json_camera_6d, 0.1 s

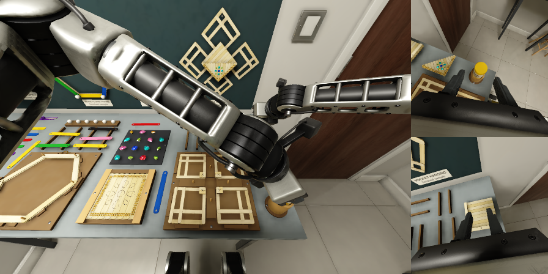R 222 -80 561, 1 8 100, 100 2 -1, 32. L 186 103 313, 63 46 63, 17 70 -69, 65. Base. Head 0 46. Camera 470, 0 -70 -72
{"right": {"position": [0.222, -0.080, 0.561], "rotation": [0.018, -0.996, 0.085, 1.000, 0.017, -0.010], "gripper": 0.032}, "left": {"position": [0.186, 0.103, 0.313], "rotation": [0.755, -0.544, -0.367, 0.173, 0.704, -0.689], "gripper": 0.065}, "base": [0.000, 0.000, 0.000], "head": [-0.001, 0.799]}

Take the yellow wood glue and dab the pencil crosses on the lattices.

{"right": {"position": [0.222, -0.080, 0.561], "rotation": [0.018, -0.996, 0.085, 1.000, 0.017, -0.010], "gripper": 0.032}, "left": {"position": [0.190, 0.110, 0.316], "rotation": [0.759, -0.522, -0.389, 0.133, 0.710, -0.692], "gripper": 0.065}, "base": [0.000, 0.000, 0.000], "head": [0.000, 0.797]}
